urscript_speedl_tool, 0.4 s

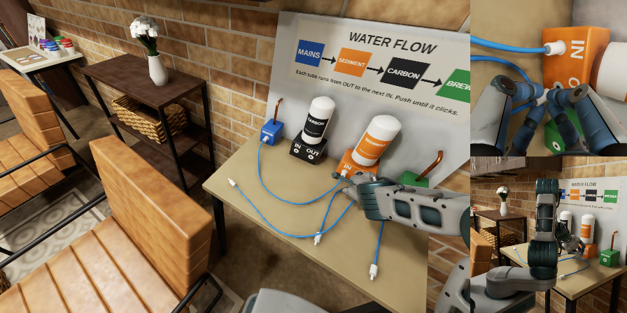R 473 598 434, 45 65 61, 84 -54 -5, 13, tips 0 -22 156, 9 0 157, 0 9 157, -20 0 157. Base. Camera 656, 0 72 70, 100 0 0

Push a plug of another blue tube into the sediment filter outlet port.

speedl(in_tool([0.001, 0.004, 0.006, -0.01, -0.07, 0.04]), a=5)
rq_move(255)
set_thumb([0.000, 0.009, -0.006])
set_index([-0.009, 0.000, -0.007])
set_middle([0.000, -0.012, -0.010])
set_ring([0.011, 0.000, -0.009])
set_base([0.000, 0.000, 0.000])
